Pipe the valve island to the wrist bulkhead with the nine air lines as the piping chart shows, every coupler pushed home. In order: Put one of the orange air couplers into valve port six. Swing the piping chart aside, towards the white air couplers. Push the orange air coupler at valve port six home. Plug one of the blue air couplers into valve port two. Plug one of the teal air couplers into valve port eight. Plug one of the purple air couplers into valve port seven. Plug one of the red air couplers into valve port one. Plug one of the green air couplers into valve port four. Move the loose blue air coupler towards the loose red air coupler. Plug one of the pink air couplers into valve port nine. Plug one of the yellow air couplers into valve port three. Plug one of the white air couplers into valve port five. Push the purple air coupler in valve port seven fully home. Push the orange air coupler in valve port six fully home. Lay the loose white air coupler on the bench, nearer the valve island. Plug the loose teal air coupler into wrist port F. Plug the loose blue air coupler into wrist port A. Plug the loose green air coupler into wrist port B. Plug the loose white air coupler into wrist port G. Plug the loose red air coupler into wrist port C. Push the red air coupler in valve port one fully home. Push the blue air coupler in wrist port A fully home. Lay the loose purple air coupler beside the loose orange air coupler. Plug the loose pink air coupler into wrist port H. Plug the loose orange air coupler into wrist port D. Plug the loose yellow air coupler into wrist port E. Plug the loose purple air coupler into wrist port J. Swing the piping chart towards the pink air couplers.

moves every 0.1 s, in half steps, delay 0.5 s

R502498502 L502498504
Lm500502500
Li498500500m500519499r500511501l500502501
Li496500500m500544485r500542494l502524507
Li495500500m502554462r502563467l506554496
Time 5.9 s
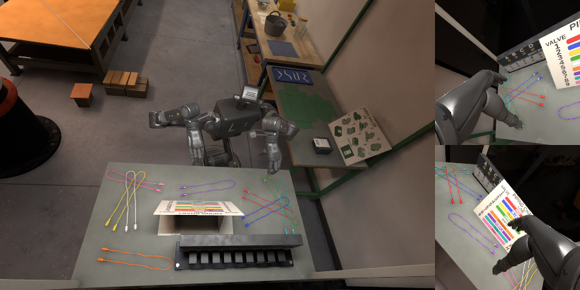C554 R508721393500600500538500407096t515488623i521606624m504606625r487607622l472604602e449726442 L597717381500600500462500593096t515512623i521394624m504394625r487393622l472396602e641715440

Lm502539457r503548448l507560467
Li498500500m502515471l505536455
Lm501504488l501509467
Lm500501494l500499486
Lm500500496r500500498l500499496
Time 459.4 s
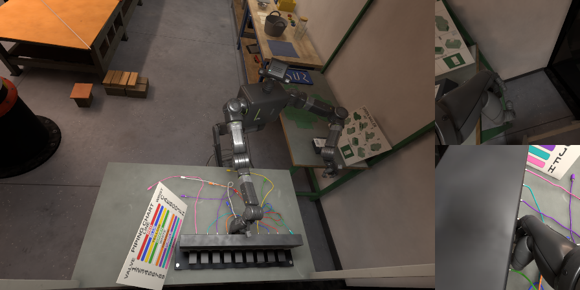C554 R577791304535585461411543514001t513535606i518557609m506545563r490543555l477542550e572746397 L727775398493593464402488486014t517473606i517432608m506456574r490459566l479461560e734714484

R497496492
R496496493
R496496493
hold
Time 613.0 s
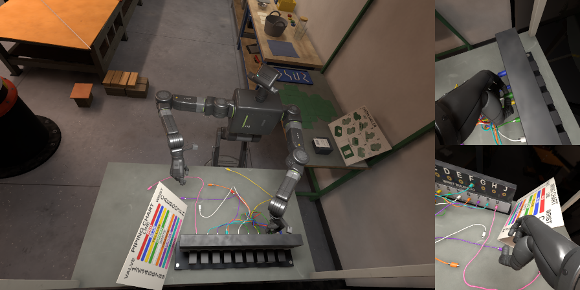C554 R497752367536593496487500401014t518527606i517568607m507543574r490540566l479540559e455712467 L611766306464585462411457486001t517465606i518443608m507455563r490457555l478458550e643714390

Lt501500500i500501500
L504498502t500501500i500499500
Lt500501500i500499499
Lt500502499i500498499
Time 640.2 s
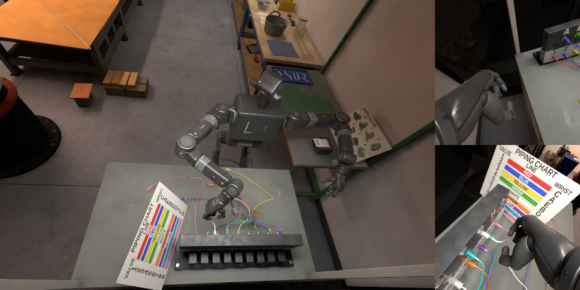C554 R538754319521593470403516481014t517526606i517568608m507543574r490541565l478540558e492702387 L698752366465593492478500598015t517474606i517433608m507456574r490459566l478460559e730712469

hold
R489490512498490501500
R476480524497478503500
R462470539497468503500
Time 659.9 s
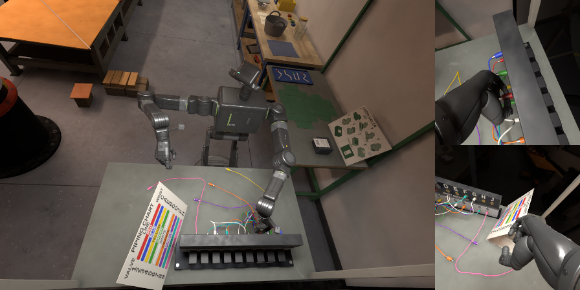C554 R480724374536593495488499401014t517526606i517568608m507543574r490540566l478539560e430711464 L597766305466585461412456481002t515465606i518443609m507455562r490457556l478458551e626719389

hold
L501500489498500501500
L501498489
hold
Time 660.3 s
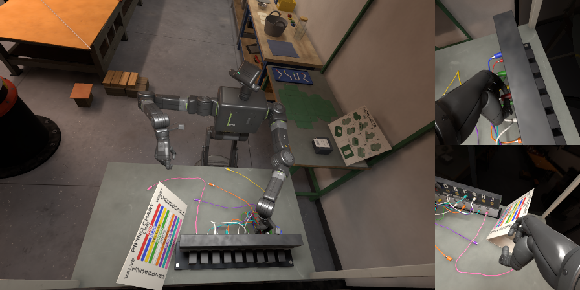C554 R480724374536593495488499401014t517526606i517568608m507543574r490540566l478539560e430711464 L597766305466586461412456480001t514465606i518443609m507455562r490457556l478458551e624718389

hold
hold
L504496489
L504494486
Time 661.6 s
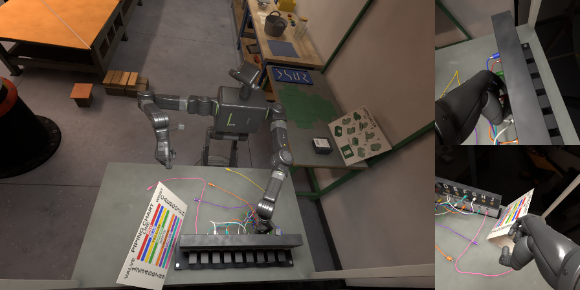C554 R480724374536593495488499401014t517526606i517568608m507543574r490540566l478539560e430711464 L597766303466585460413456479001t514465606i518443609m507455562r490457556l478458551e621716389

L503498507500502500500
L502498509500504500500
hold
L502498506
hold
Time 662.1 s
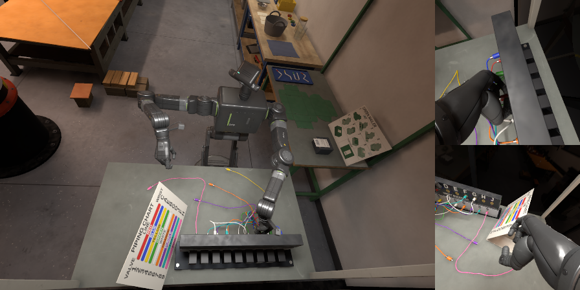C554 R480724374536593495488499401014t517526606i517568608m507543574r490540566l478539560e430711464 L597766303466585460413456480001t514465606i518443609m507455562r490457556l478458551e622716389

hold
L503498503t501491496i502509495
Lt499500500i500501500
L503498500t500501500i500499500
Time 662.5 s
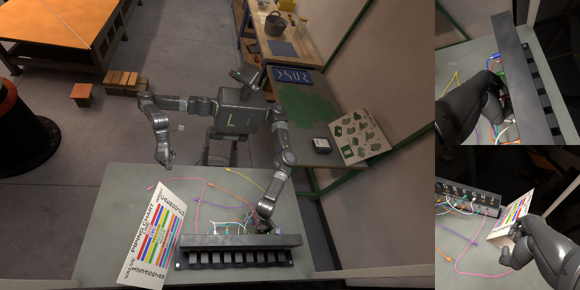C554 R480725373536593495488500401014t517526606i517568608m507543574r490540566l478539560e430711463 L597766304466585460412456481002t516466606i518443609m507455562r490457556l478458551e626717389

Lt500502500i499498500
Lt501502499i500498499
L503496503t501503500i500497499
L504492505t500508500i499489498m500501504r500502504l500501503
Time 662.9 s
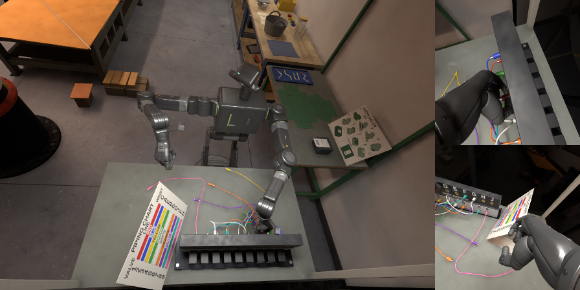C554 R480725373536593495488500401014t517526606i517568608m507543574r490540566l478539560e430711464 L597766304466585460412456481002t516466607i518443609m507455562r490457556l478458551e626717389

L509484508t500506500i499488498m500501506
L517472517500504500500t500503500i498489498m500500506r500502507l501502506
L523462528500508497500i499493499m499500506l501500504
L513460541501516492500i500498500m499500505r500500504l500500503
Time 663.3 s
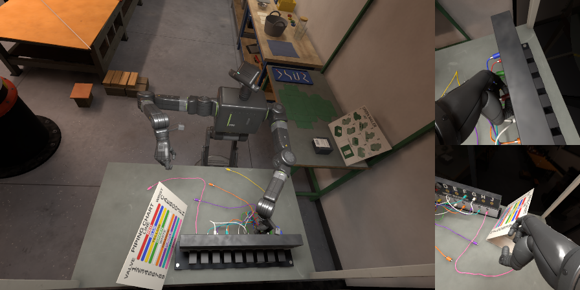C554 R480725373536593495488500401014t517526606i517568608m507543574r490540566l478539560e430711464 L597766304466585460412456481005t516468606i518441609m507455562r490457556l478458551e625717389

L502464550503526488500i500503501m500501504r500500502l500500502
L493468555502532483500i500505501r500500502
L491472553502534483500m500500501e543482509
L490474552499532483500i500502500r500500501l501500501e537480508
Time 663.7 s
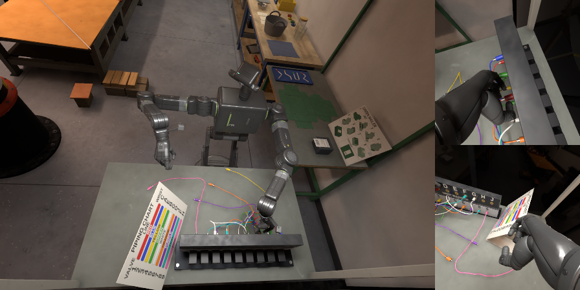C554 R480725373536593495488500401014t517526606i517568608m507543574r490540566l478539560e430711463 L598763306466585461412457483017t517474606i517429607m507456569r490459562l478460556e628716389

L494476551499532483500e531486506
L495480542499526486500l500501501e522492505
L497484531500520490500
L499492518
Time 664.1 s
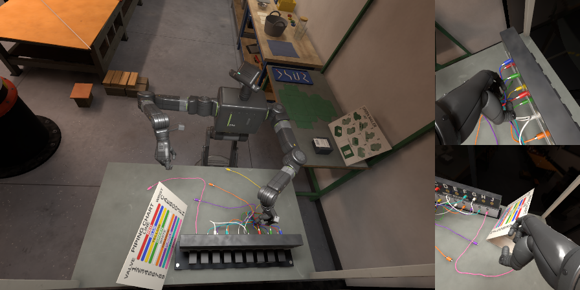C554 R480725373536593495488500401014t517526606i517568608m507543574r490540566l478539560e430711464 L598756315468589467406465498015t517474606i517431608m506457574r490460565l478460558e639715390

hold
Ll501500500
hold
L501498502
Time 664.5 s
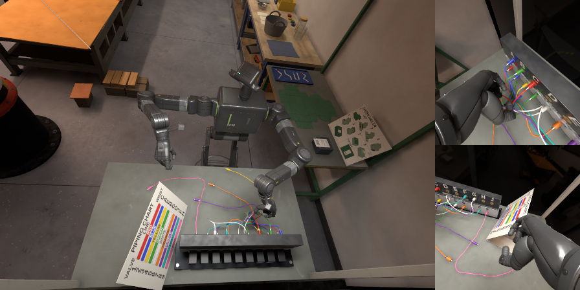C554 R480725373536593495488500401014t517526606i517568608m507543574r490540566l478539560e430711464 L597752324472592472405476517015t517474606i517432608m506457574r490460566l478461559e646712392

L515496506500498503500
L541496516499494508500
L574498528500488516500
L597500538502486522500
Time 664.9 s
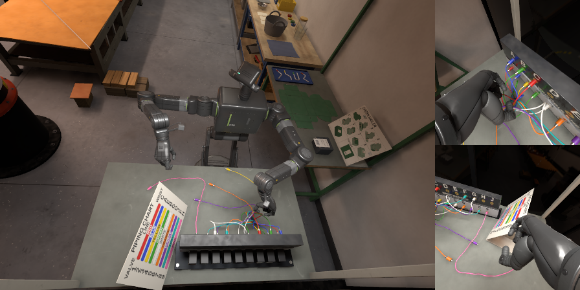C554 R480725373536593495488500401014t517526606i517568608m507543574r490540566l478539560e430711464 L597752326472592473405477520015t517474606i517432608m506457574r490460566l479461560e647711392

L608504539502484524500e606516556
L612512531501482527500e601518562
L608528516500484528500e587526564
L601544498501486530500e572532561
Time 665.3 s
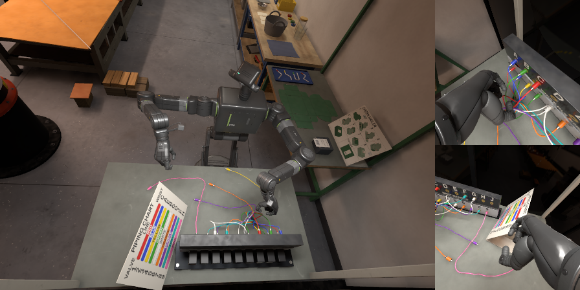C554 R479725373536593495488500401014t517526606i517568608m507543574r490540566l478539560e430711464 L601751327470591472405474517015t517474606i517432608m506457574r490460566l479461560e650712393

L596558482501488530500e555532553
L590568472501488530500
L571572458500490526500
L549578446499492521500
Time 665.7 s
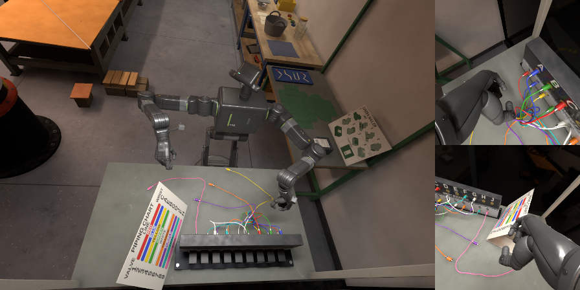C554 R480724374536593495488500401014t517526606i517568608m507543574r490540566l478539560e430711464 L621753334458585469410458506015t517474606i517432608m506457574r490460566l479461560e670715403

L517578435500494516500
L491574431500498510500
L472564436499500506500
L467552447
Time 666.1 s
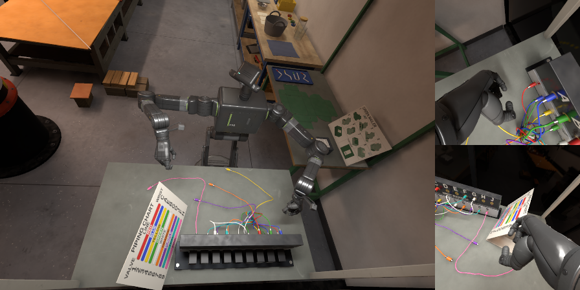C554 R480725374536593495488500401014t517526606i517568608m507543574r490540566l478539560e430711464 L639764330444575465420440499015t517474606i517432608m506457574r490460566l479461560e682722414

L470540463
L476530476
L479524483
L481522489
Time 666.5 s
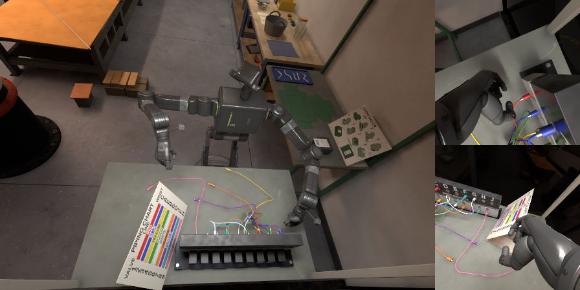C554 R480724374536593495488500401014t517526606i517568608m507543574r490540566l478539560e430711464 L641779317438570464426432496015t517474606i517432608m506457574r490460566l479461560e677729411

L483518491
L489512493
L492506496
hold
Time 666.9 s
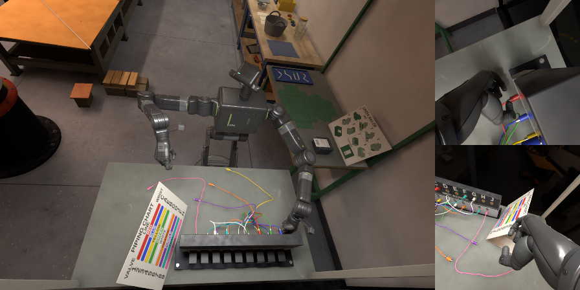C554 R480725373536593495488500401014t517526606i517568608m507543574r490540566l478539560e430711464 L636787310438569464427432497015t517474606i517432608m506457574r490460566l479461560e666733404

hold
hold
Lt501495500i501505500
hold
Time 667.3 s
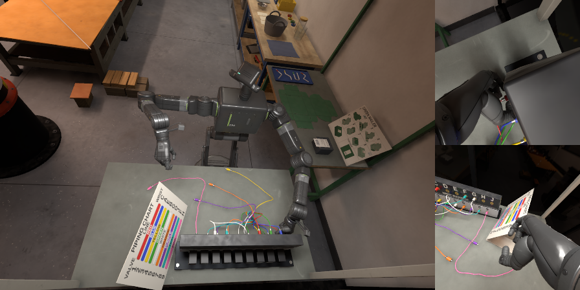C554 R480725373536593495488500401014t517526606i517568608m507543574r490540566l478539560e430711464 L633791308438569463426432497015t517474606i517432608m506457574r490460566l479461560e662734402

Li501505500
Lt500498500i500505500
Li500505500
Lt500498500i500505500
Lt500497500i501505500
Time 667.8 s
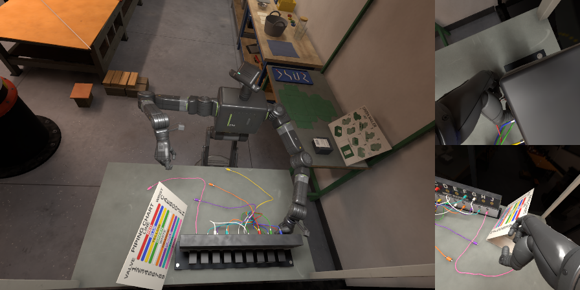C554 R480725373536593495488500401014t517526606i517568608m507543574r490540566l478539560e430711464 L632791308438569463426432497011t517472606i518435608m506457574r490460566l479461560e661734401

Lt500496500i500501500
Lt501498498i501503498
Lt501492495i502509494m500500498r500500498l500500498
Lt502487492i503514491m500500497r500500497
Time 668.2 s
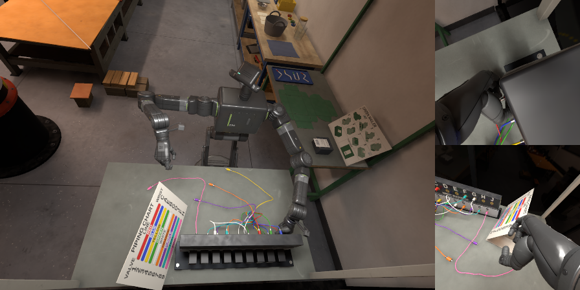C554 R480725373536593495488500401014t517526606i517568608m507543574r490540566l478539560e430711464 L632791308438569463426432497005t517468606i518441608m506457574r490460566l479461560e661734401

Lt502486493i503514491m500500497r500500497l501500497
Lt502485492i503516490m500500497r500500497
Li503516491m500500497r500500497l501499497
Lt501489494i503512493m500500497r500500497
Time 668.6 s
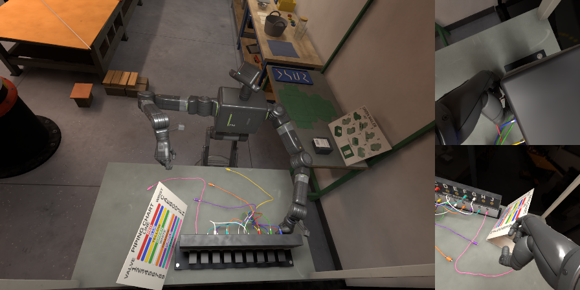C554 R480725373536593495488500401014t517526606i517568608m507543574r490540566l478539560e430711464 L632791308438569463426432497002t518467606i519442608m506456574r490460566l479461560e661734402

Lt500494497i501508496m500500497r500500497l500500498
Lm500500497r500499497l500500498
L502498499m500500497l500500498
L502498496m500500497r500499498l500499498
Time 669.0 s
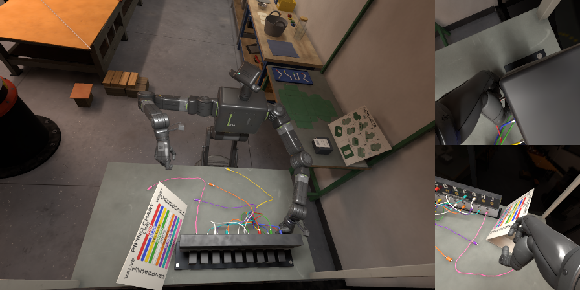C554 R480725373536593495488500401014t517526606i517568608m507543574r490540566l478539560e430711464 L632791308438569463426432497001t518466606i519443608m506456570r490460562l479461556e661734401

L502496493m500499498
L504494492t501492496i502509494r500499499l500499499
L504494489498500501500t502490495i503511493m500499499l500499499
L503494488t502489494i503513492r499499499
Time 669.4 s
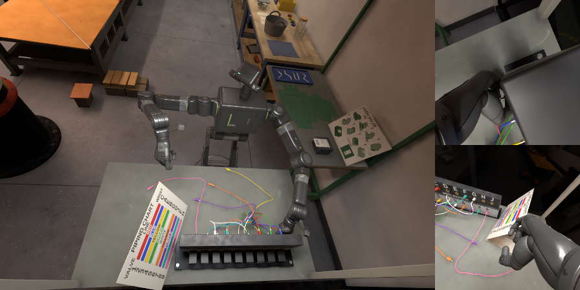C554 R480725373536593495488500401014t517526606i517568608m507543574r490540566l478539560e430711464 L632791308438569463426432497001t518466606i518443608m506456566r490459558l479460553e661734401

L502494486t503487493i500515490r499499499
Lt504486492i499516489
Lt505485492i503517489
hold
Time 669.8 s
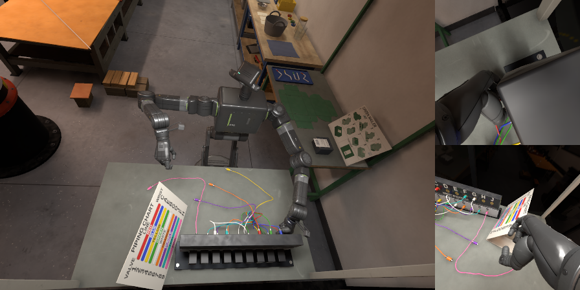C554 R480724374536593495488500401014t517526606i517568608m507543574r490540566l478539560e430711464 L633791307438569463426432496002t517466606i519443608m506455563r490458557l478459551e660734401

hold
hold
L499498498
hold
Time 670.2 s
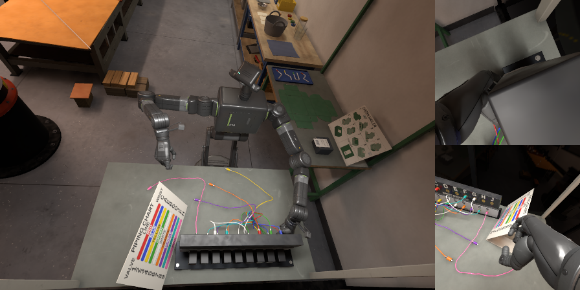C554 R480724374536593495488500401014t517526606i517568608m507543574r490540566l478539560e430711464 L633791306438569463427432497002t516466606i519443609m506455563r490457556l478459551e659734400

L497500500
L498500501
hold
hold
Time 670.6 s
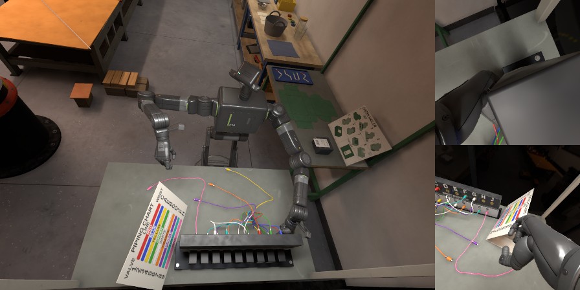C554 R480724374536593495488500401014t517526606i517568608m507543574r490540566l478539560e430711464 L633790306438569463427432497002t516466606i518443609m506455563r490457556l478459551e659734400

Lt503488494i503512492
Lt501496498i501505498
Lt500501500i500499500
Lt500502500
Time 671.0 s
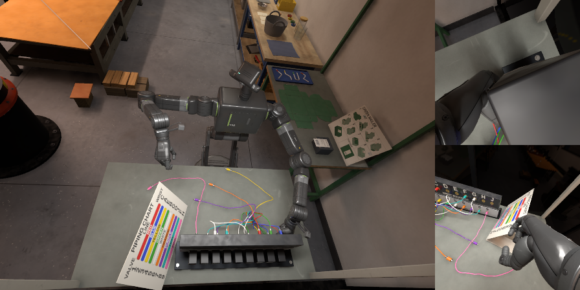C554 R480725373536593495488500401014t517526606i517568608m507543574r490540566l478539560e430711464 L633791306438569463427432497002t517466606i518443608m506455563r490457556l478459551e659734400

Lt500503500i500498500
L500500500t500503501i500498500
Lt500505501i499493500m500501502r500501501l500501501
Lt500506500i499489499m500501506r501503503l501502503
Lt500503499i499493499m500502507r500502506l501502505
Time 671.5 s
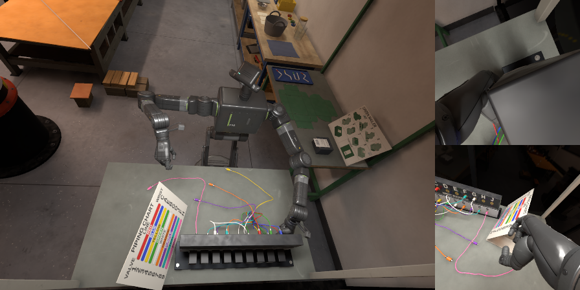C554 R480725373536593495488500401014t517526606i517568608m507543574r490540566l478539560e430711464 L633791306438569463427432497003t517467606i518442609m506455563r490457556l478459551e660734400

Lm500501507
Li500501500m500500505r500500503
L503498500m500499504r500500502l500499503
Lr500500502
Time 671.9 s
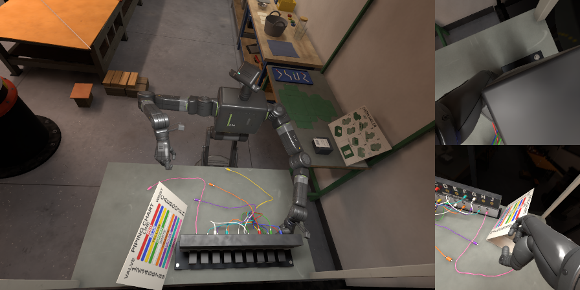C554 R480725373536593495488500401014t517526606i517568608m507543574r490540566l478539560e430711464 L632791306438569463427432497011t517472607i518436608m506456564r490458557l478459551e659734400

L503496500r500500502l500500502
L504496502r500500502l500500501
L507492505r500500502
L512486508l501500501
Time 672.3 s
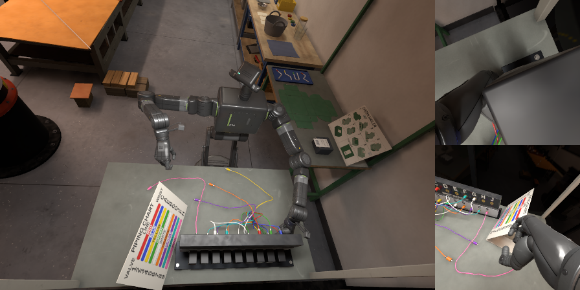C554 R480725373536593495488500401014t517526606i517568608m507543574r490540566l478539560e430711464 L632791306438569463427432497014t517474606i517432608m506457572r490460562l479461556e659734400

L522474518e533484512
L531460526500500497500
L537440540501500492500
L537424552501500489500
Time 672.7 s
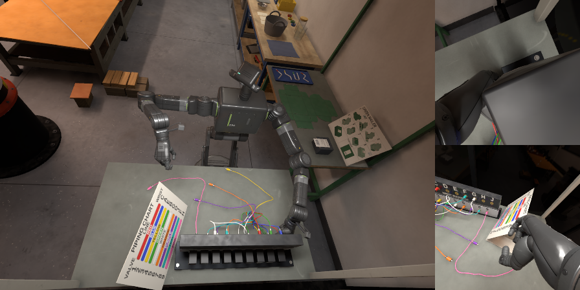C554 R480725373536593495488500401014t517526606i517568608m507543574r490540566l478539560e430711464 L633791305438569463427432497014t517473606i517432608m506456574r490460565l478460559e659734400

L538414560502500486500
L536414561502500486500
L528426552500500487500
L521444539500500490500
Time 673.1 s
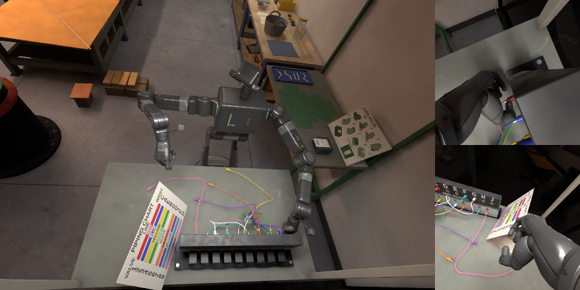C554 R480725373536593495488500401014t517526606i517568608m507543574r490540566l478539560e430711464 L637785309439570463426433497014t517473606i517432608m506456574r490460566l479460559e665731403

L512468521501500494500
hold
hold
hold
